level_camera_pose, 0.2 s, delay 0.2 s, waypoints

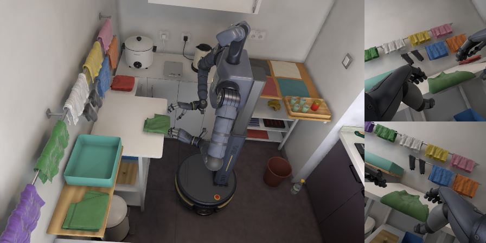R 64 1323 1300, -66 67 -33, -71 -70 2, 76, tips 15 1 125, 21 92 126, 4 92 125, -12 93 122, -27 92 108. L 67 1337 1143, -71 56 42, 61 79 -1, 56, tips 15 -12 125, 21 -82 126, 4 -82 125, -12 -83 122, -28 -85 109. Base. Camera 1370, 7 73 68, 100 -9 0
R516831575434567467429430502076t500500500i500500500m500500500r500500500l500500500 L517834536429556542561579499056t500500500i500500500m500500500r500500500l500500500 B500500500

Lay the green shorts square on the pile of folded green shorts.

R519836574427556461438421502076t500499500l499502499 L517836543429556543562579499056m499500500
